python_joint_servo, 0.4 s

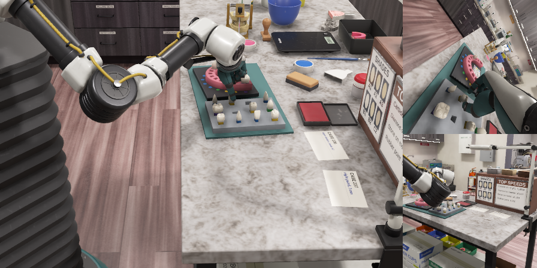R joints 7 46 97 64 -63 -48, 483 -417 59, 23 -14 -96, 69 72 6, 11, tips 15 28 125, 15 66 126, 6 43 74, -10 40 66, -21 39 60. Torso joints 456. Base. Camera -489 -1150 706, 64 55 -54, 66 -75 1
arm.servo_j([0.116, 0.805, 1.699, 1.124, -1.093, -0.844])
arm.gripper.move(0.011)
arm.move_thumb(0.015, 0.028, 0.125)
arm.move_index(0.015, 0.066, 0.126)
arm.move_middle(0.006, 0.043, 0.074)
arm.move_ring(-0.010, 0.040, 0.066)
arm.move_little(-0.021, 0.039, 0.060)
torso.move(0.456)
base.move(0.000, 0.000, 0.000)

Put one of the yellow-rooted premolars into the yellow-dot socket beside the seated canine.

arm.servo_j([0.114, 0.788, 1.683, 1.115, -1.086, -0.863])
arm.gripper.move(0.000)
arm.move_thumb(0.015, 0.035, 0.125)
arm.move_index(0.016, 0.059, 0.125)
arm.move_middle(0.006, 0.043, 0.075)
arm.move_little(-0.021, 0.039, 0.059)
